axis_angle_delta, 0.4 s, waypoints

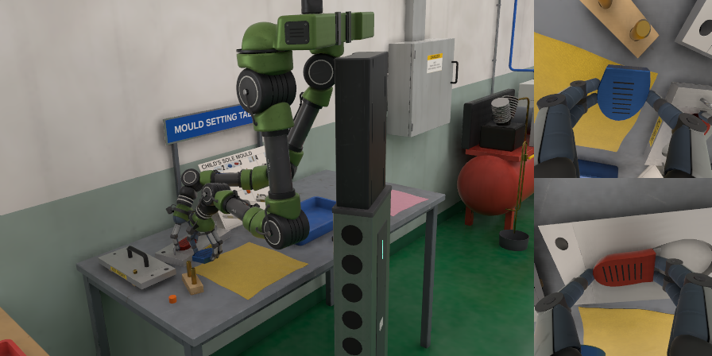R 572 -30 46, 3 -1 -100, -10 -99 0, 77, tips 0 -47 145, 12 47 146, -12 47 147. L 411 86 78, 0 0 -100, 100 -9 0, 61, tips 0 39 145, 12 -38 147, -12 -40 147. Base. Camera -490 1416 833, 42 -86 -30, -90 -42 -5

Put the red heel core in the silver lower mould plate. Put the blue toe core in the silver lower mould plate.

right position: 0.0 0.0 -0.3; rotation: 0.22 0.98 0.03 0.2; gripper: 6.3; thumb: 0.0 -0.1 0.0; index: 0.0 -0.1 0.0; middle: 0.0 -0.1 0.0
left position: 0.0 0.0 0.1; gripper: 4.6; thumb: 0.0 -1.7 -0.3; index: 0.0 1.3 -0.2; middle: 0.0 1.5 -0.2
base: 0.0 0.0 0.0
